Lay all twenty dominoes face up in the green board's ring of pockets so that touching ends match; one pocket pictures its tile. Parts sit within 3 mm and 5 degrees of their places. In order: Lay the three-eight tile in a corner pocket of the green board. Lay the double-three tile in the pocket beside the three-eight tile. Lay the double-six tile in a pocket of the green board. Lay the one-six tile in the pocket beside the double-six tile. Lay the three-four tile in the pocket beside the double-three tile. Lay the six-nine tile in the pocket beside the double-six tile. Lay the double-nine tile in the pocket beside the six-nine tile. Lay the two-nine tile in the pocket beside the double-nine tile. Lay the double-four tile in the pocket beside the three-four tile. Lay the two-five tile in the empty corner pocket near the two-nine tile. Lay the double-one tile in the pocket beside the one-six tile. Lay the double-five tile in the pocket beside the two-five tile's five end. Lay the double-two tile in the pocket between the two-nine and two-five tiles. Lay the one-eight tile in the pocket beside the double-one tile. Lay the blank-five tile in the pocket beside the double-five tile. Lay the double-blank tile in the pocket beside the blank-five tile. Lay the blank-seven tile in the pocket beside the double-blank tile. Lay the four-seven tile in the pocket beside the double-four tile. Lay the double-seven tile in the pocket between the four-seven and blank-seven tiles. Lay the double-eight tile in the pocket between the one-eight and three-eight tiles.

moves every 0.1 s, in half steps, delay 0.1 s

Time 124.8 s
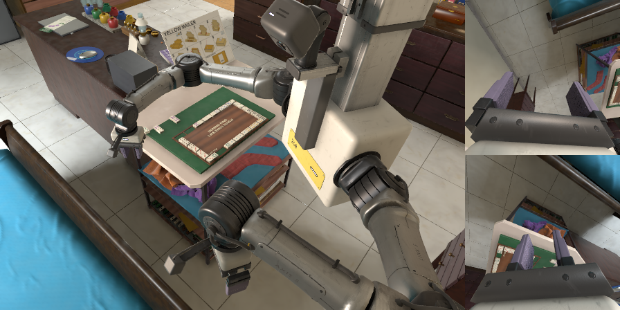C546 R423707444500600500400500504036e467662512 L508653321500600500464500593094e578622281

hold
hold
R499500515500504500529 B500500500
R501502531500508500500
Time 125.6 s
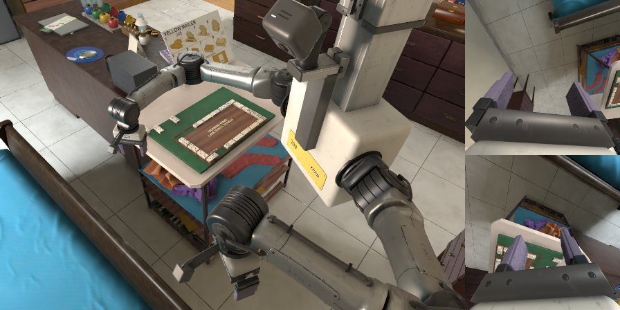C546 R423712458500600500401500516065e472664523 L509653320500600500463500593094e579621281

R502542606500526500500
R504542606500526500500
R504544606500524500500e546498559
R504544606500524500500e545496553
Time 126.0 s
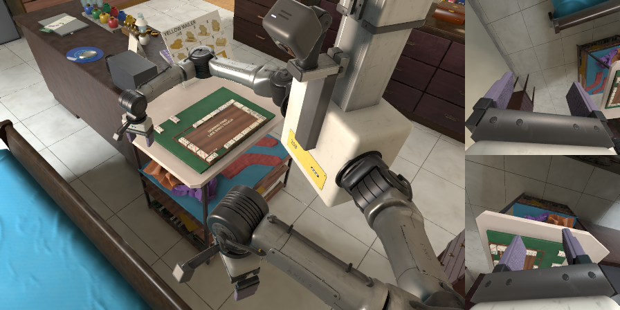C546 R423721481500600500406500534065e482665537 L509653320500600500463500593094e579621281

R502546606500526500500e541496546
R502548606500526500500
R501550604500524500500
R504552606500526500500
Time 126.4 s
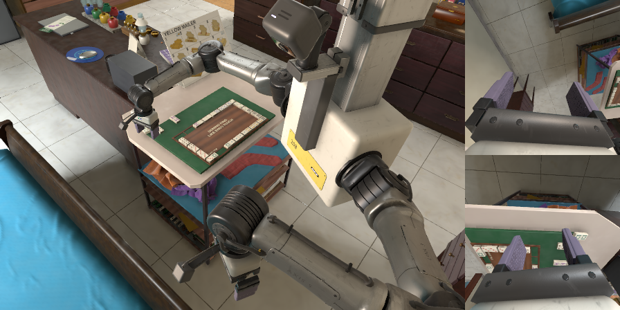C546 R424731503500600500414500551065e491665546 L509653320500600500463500593094e579622281

R503554604500526500500
R502554600502524500500
R501546584502520500500
R501538566500516500500
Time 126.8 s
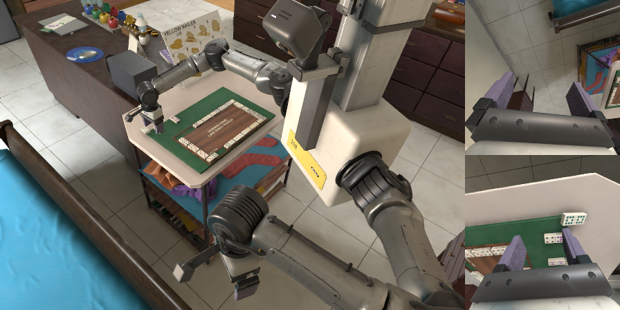C546 R424742524500600500424500565065e496666550 L509653320500600500463500593094e579622281

R500526543500510500500
R501518522500506500500
R499508506
hold
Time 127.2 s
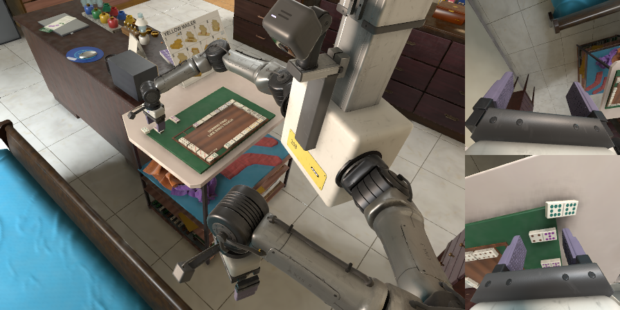C546 R424746530500600500428500569065e496667550 L509653320500600500463500593094e579621281

R500500500
hold
R500502500
R500510500
R500520500
R502524500
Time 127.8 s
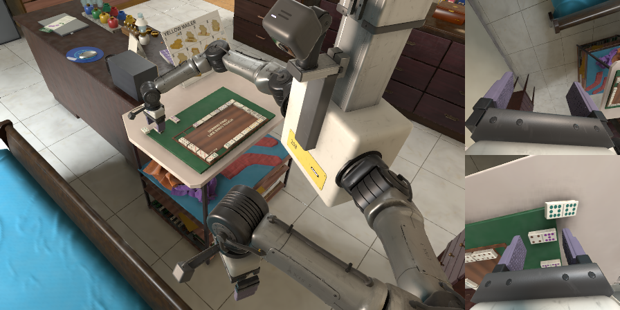C546 R424747530500600500428500569065e496667550 L509653320500600500463500593094e579621281

R500522498
R500516498
R500510500500500500482
hold
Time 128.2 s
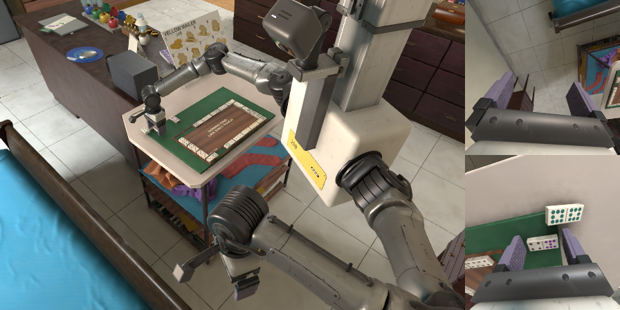C546 R424752530500600500428500569065e495669549 L509653320500600500463500593094e579621281

R500502500
hold
hold
hold
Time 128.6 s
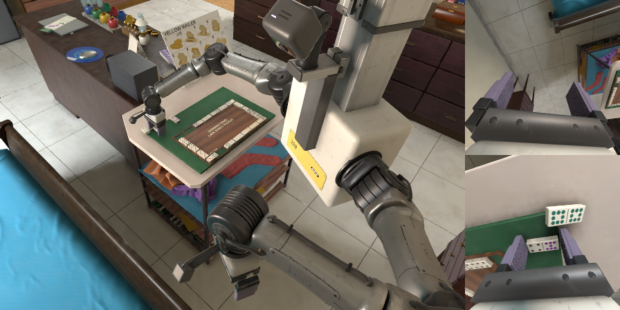C546 R424752530500600500428500569052e495669549 L509653320500600500463500593094e579621281

R500498500
R500484500
R500470500500502500500
R506468501500512500500
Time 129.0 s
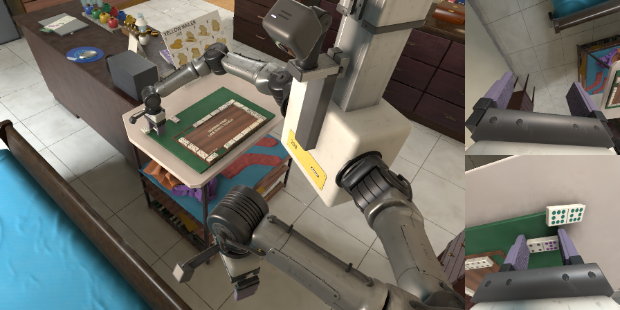C546 R425751530500600500428500569052e495669549 L509653320500600500463500593094e579621281

R516474496500524500500
R527482494500544500500
R537486490500562500500
R546490487500576500500
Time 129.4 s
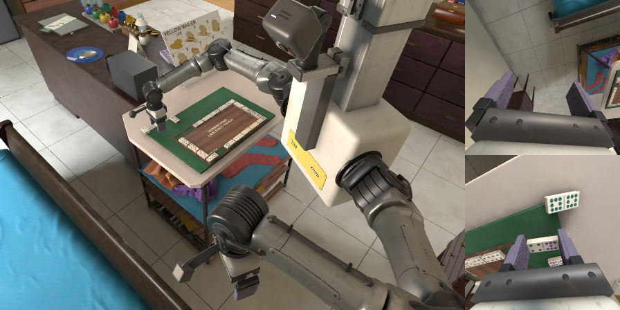C546 R429745529500600500446500584052e500665553 L509653320500600500463500593094e579621281

R550492485500582500500
R552496484500586498500
R552500484500588498500
R550504487500586500500
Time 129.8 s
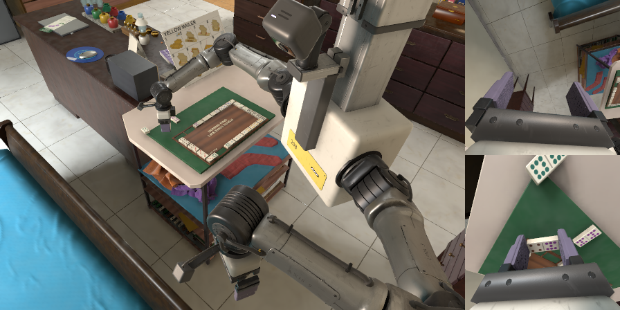C546 R439743526500600500504500600052e506661558 L509653320500600500463500593094e579621281

R548508487500582500500
R543512490500570500500
R533516491500556500500
R521514493498536500500
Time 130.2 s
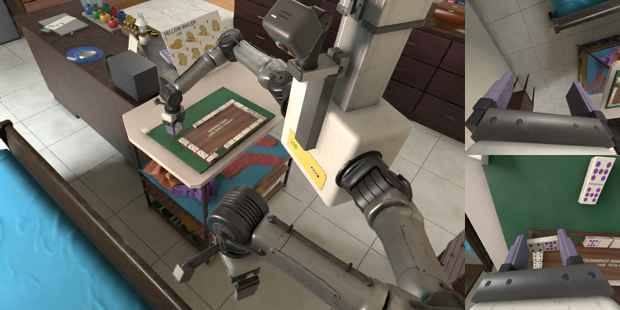C546 R449745523500600501556500583052e510659560 L509653320500600500463500593094e579621281

R509512496498520500500
R504506499
hold
R500500500
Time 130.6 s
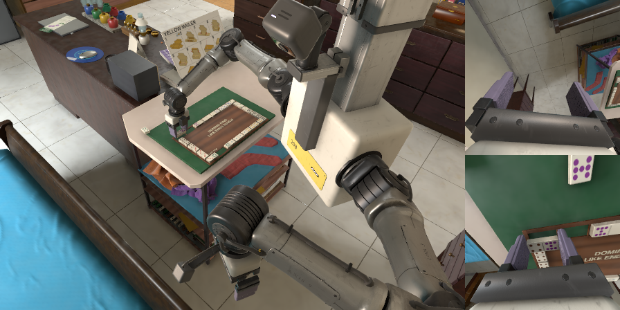C546 R451747522500600500566500575052e510660560 L509653320500600500463500593094e579621281

hold
R500502500
R500512500
R498520500
R498522500
R500518500
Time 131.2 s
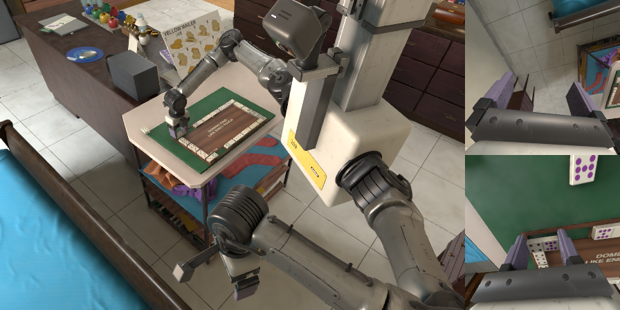C546 R451750522500600500566500575052e509661559 L509653320500600500463500593094e579621281

R500510500
hold
R502508500
hold
hold
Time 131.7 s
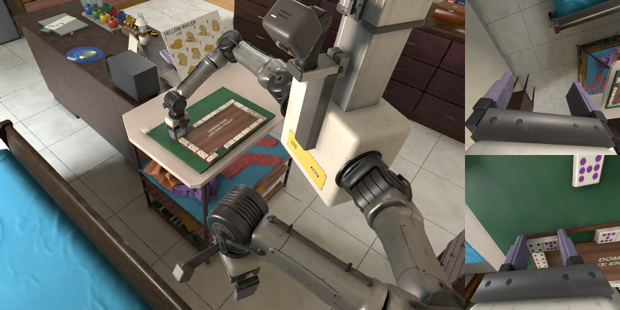C546 R450751522500600500566500575052e509661559 L509653320500600500463500593094e579621281

R502502500
R504498499
hold
hold
R498504500
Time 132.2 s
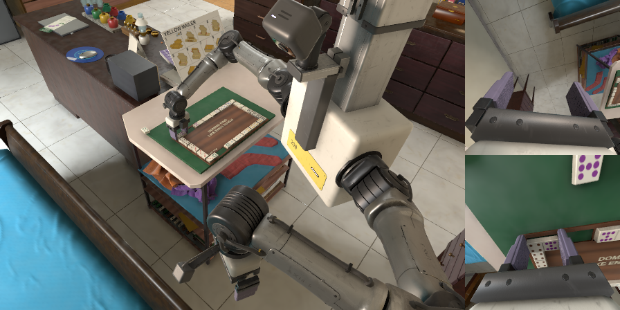C546 R451751522500600500566500575052e509661559 L509653320500600500463500593094e579622281

R500508500
hold
R500502500
hold
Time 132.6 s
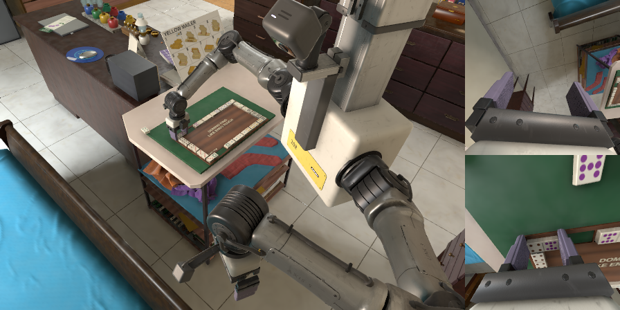C546 R451752522500600500566500575052e509661559 L509653320500600500463500593094e579621281

hold
R500502500500500500513
hold
hold
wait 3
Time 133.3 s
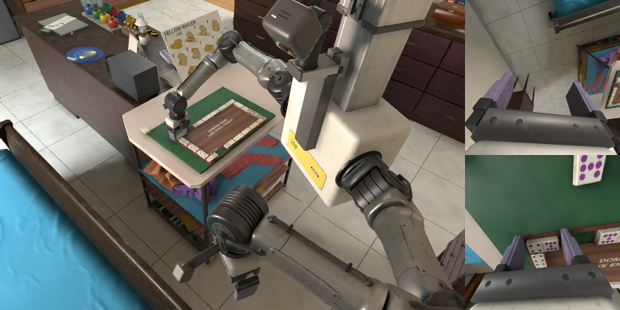C546 R451752522500600500566500575065e509661559 L509653320500600500463500593094e579622281

R500492500
R500480500
R496468511500500500472
R490464529
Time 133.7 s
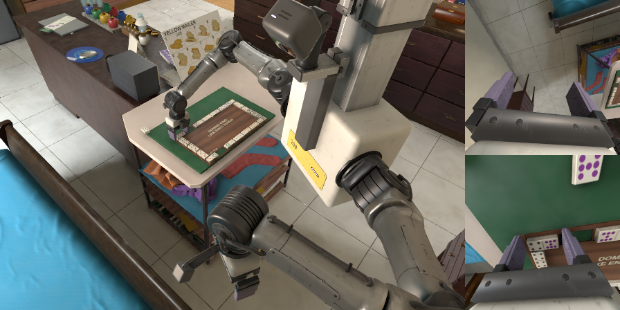C546 R451750522500600500566500575065e510660560 L509653320500600500463500593094e579621281

R480466558
R473472590500502500500
R470484603
R472498593
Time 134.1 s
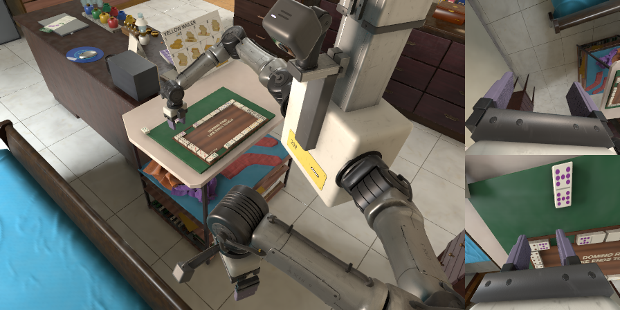C546 R447743537500600500567500575038e514657562 L509653320500600500463500593094e579621281

R479510568
R487518542
R494518520
R497510507
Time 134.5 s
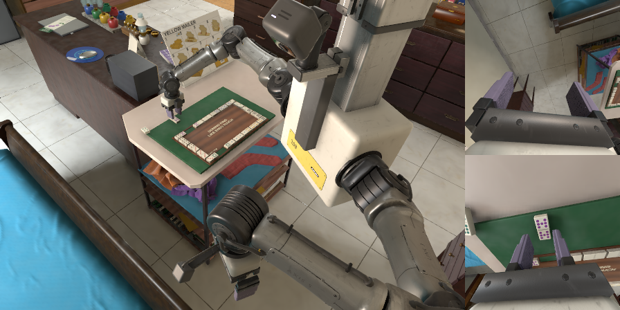C546 R443745550500600500567500575037e512658561 L509653320500600500463500593094e579621281

hold
hold
hold
R500516500
R500528500
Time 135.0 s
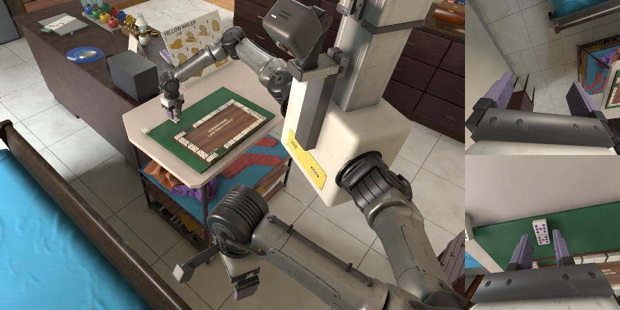C546 R442746550500600500567500575037e512659561 L509653320500600500463500593094e579621281

R502530498
R500522498500500500482
R500514500
hold
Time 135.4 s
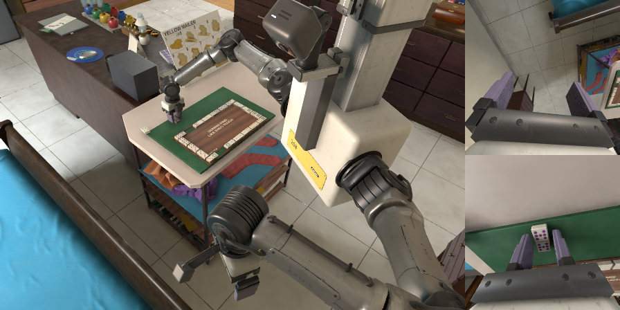C546 R442751550500600500567500575037e510661560 L509653320500600500463500593094e579621281

hold
hold
hold
R500496500500500500495
R500484500
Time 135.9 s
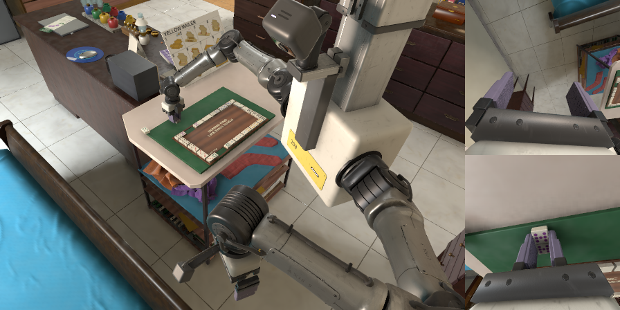C546 R443752550500600500567500575023e510661560 L509653320500600500463500593094e579621281

R500470500500498500500
R503468497500488500500
R510474490500474500500
R520482481500454500500
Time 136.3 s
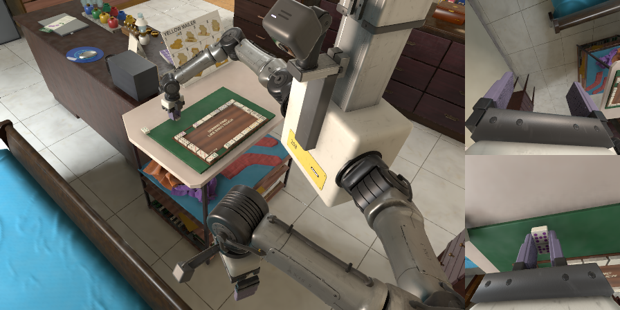C546 R443747549500600500562500578023e513658561 L509653320500600500463500593094e579621281

R529488473500436500500
R534490470500422500500
R536492467500416500500
R537496465500414500500
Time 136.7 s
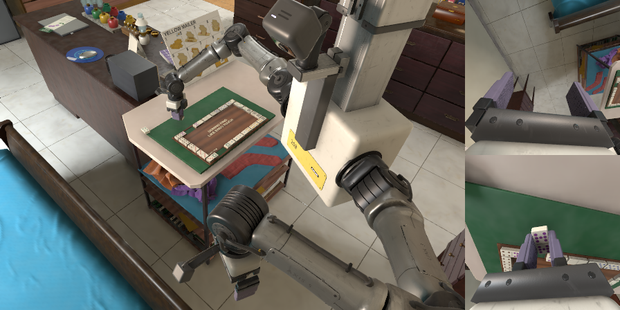C546 R449744544500600500517500598023e517654563 L509653320500600500463500593094e579621281

R537500465500412500500
R537504465500412500500
R536508467500416498500
R530512471500430498500
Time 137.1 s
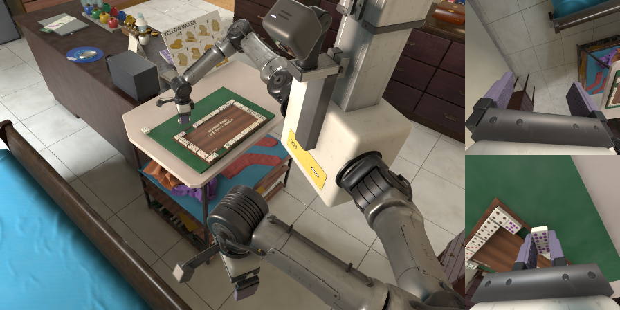C546 R456744537499600500462500592023e519652564 L509653320500600500463500593094e579621281

R524514478500444500500
R515514486500464500500
R508512492500480500500
hold
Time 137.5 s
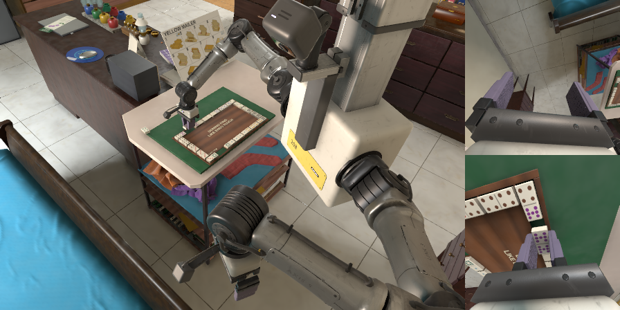C546 R461747532500600500427500569023e519652564 L509653320500600500463500593094e579621281

hold
R500500500500500500500
hold
R500502500
R500512500
R500522500
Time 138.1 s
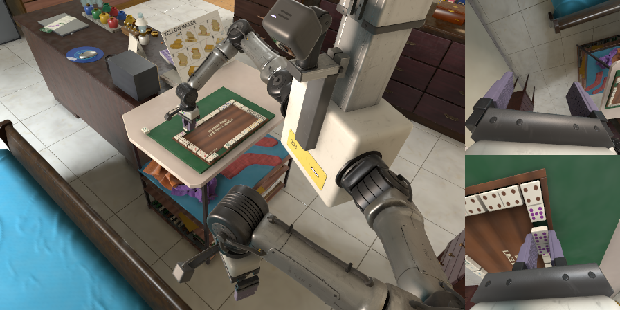C546 R462748532500600500425500566023e518652564 L509653320500600500463500593094e579621281

R500524500
R500518500
hold
R500502500
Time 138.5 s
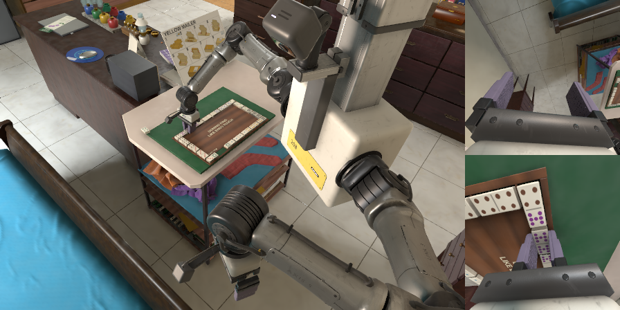C546 R462752532500600500425500566023e517654563 L509653320500600500463500593094e579621281

hold
hold
R500502500500500500513
hold
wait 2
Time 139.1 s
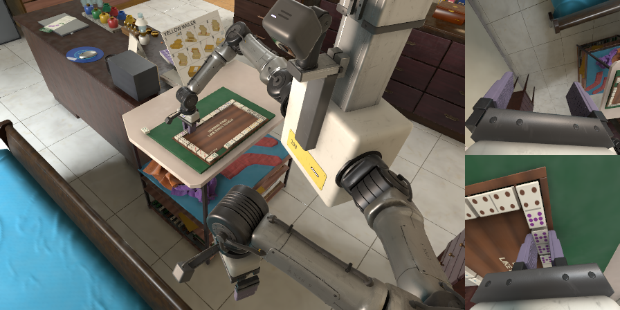C546 R462752532500600500425500566027e517654563 L509653320500600500463500593094e579621281

hold
hold
R500492500
R500480500
R492470500500494500500
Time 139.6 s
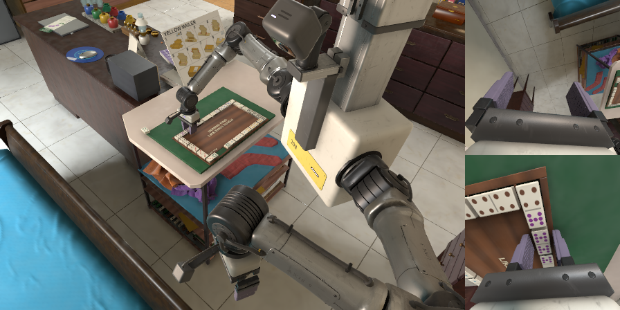C546 R462752532500600500425500566036e517654563 L509653320500600500463500593094e579622281

R478470501498484498500
R457474500497470497500
R434478499497454495500
R415484497495440495500
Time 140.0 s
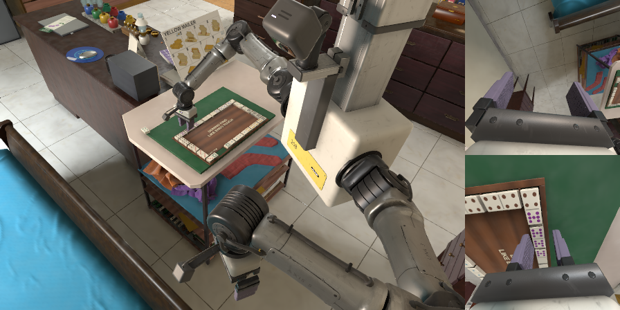C546 R455745532502600499415502553036e515656562 L509653320500600500463500593094e579621281

R405488497493430495500
R399490496493426495500
R397492497491424496500e429546450
R397498497491424496500e420544438
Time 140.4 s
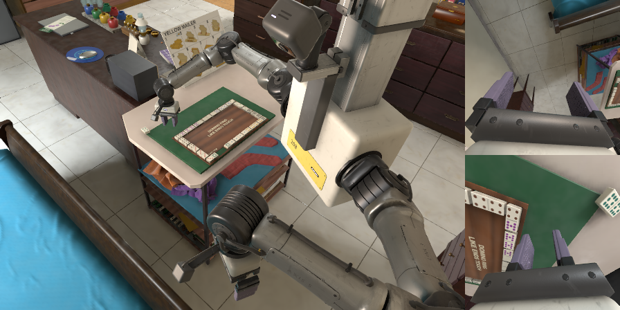C546 R435743531507600496400508505036e502666554 L509653320500600500463500593094e579622281

R397502499489424496500e415544425
R409512498489432496500
R426516498491446498500
R449518499494462501500
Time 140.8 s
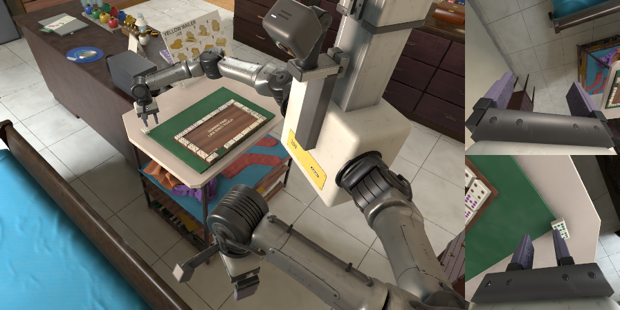C546 R417743531513599493409509460036e488673542 L509653320500600500463500593094e579621281

R469516501498476500500
R484512504500488500500
hold
hold
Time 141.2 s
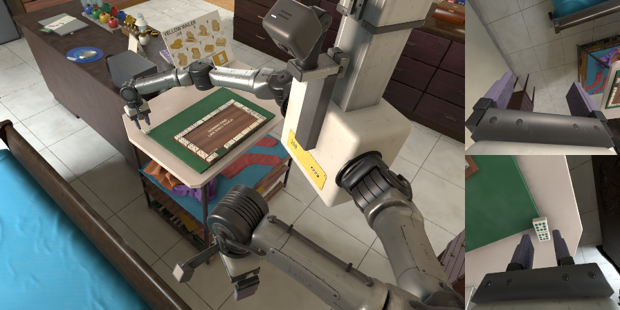C546 R409746531515598492419508442036e480677530 L509653320500600500463500593094e579621281

hold
hold
hold
R502514500500498500500
